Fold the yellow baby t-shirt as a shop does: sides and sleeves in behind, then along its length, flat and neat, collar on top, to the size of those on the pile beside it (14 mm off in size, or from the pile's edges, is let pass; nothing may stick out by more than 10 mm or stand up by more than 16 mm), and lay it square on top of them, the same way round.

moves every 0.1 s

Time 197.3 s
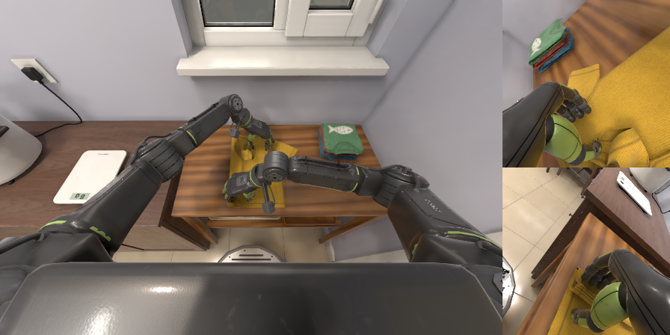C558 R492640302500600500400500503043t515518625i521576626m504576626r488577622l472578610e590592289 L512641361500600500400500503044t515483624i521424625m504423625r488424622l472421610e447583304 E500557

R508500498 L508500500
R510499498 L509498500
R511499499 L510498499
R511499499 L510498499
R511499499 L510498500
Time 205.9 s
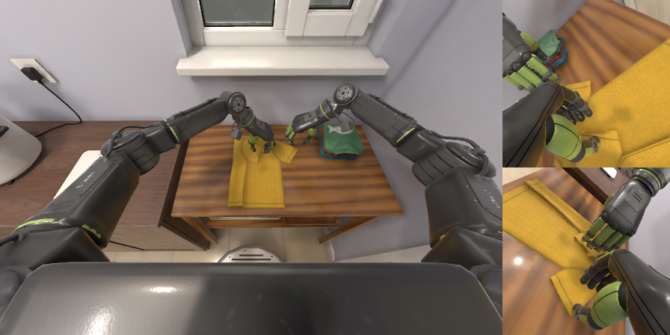C558 R548626356500600500400500502031t515524624i521570625m504570626r488571622l472573610e603573291 L512631349493600500400493503031t515476624i521430625m504430625r488429622l472427610e433577305 E500557

hold
hold
hold
L503498490500500499500
L507497482
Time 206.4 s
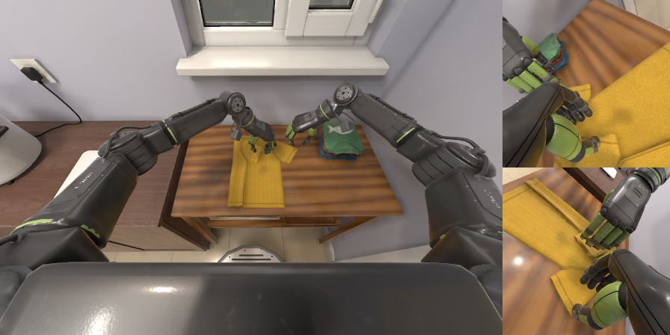C558 R548627356500600500400500502031t515524624i521570625m504570626r488571622l472573610e603573291 L513630347495600500400495503031t515476624i521430625m504430625r488429622l472427610e432578304 E500557

L509497477500500499500
L510497475
L511498472500500498500
L511498470
L510498469500500498500
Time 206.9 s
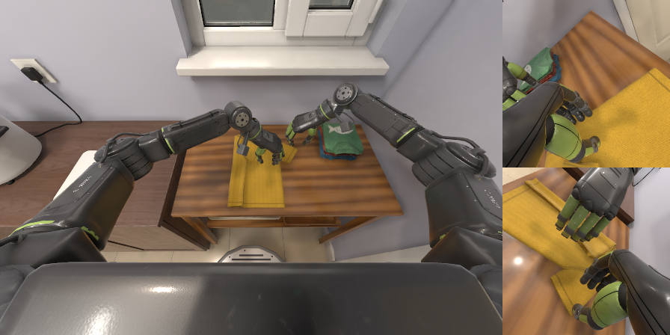C558 R548627356500600500400500502031t515524624i521570625m504570626r488571622l472573610e603573291 L519629333497600500400497503031t515476624i521430625m504430625r488429622l472427610e429581302 E500557

L510499469e496503497
L510500468500500499500e497503498
L509500468500500499500
L508504468500500499500
L507507470
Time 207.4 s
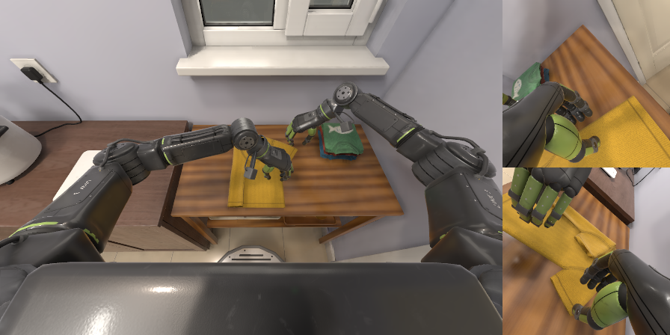C558 R548626356500600500400500502031t515524624i521570625m504570626r488571622l472573610e603573292 L524630316500600500400500503031t515476624i521430625m504430625r488429622l472427610e427583301 E500557

L506510471
L506511473
L504511476
L503510480
L501506487
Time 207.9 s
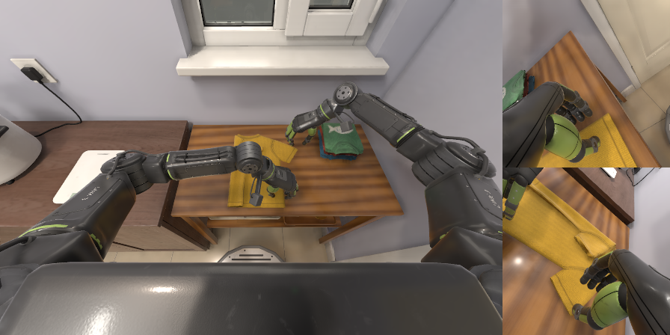C558 R548626356500600500400500502031t515524624i521570625m504570626r488571622l472573610e603573292 L527636302500600500400500503031t515476624i521430625m504430625r488429622l472427610e428589298 E500557

hold
hold
hold
hold
R500502500 L499500499
R500506501 L500502499
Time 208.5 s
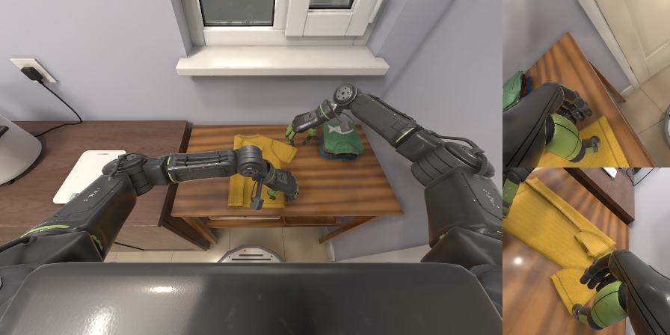C558 R548627356500600500400500502031t515524624i521570625m504570626r488571622l472573610e603573292 L527637301500600500400500503031t515476624i521430625m504430625r488429622l472427610e428590297 E500557

R499509502500500501500 L500503499
R500511503500500502500 L500504499
R500512503500500502500 L499504499500500501500
R500512504 L499504499
R500513504501500501500 L500504500
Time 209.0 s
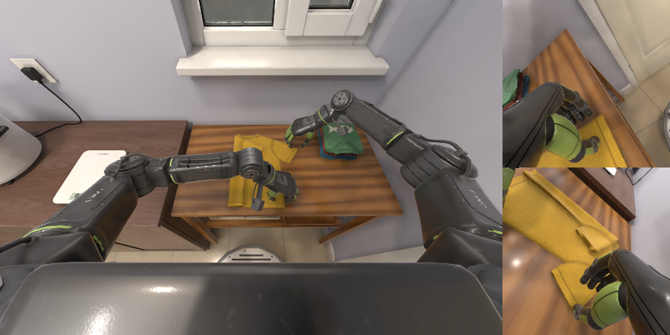C558 R548634359497600500400497502031t515524624i521570625m504570626r488571622l472573610e600576293 L528639301499600500400499503031t515476624i521430625m504430625r488429622l472427610e429591297 E500557

R500513503501500502500 L500505499
R500512503500500502500 L499504499
R500511503 L499503499
R499510502500500501500 L500503499500500501500
R500507501 L500502499
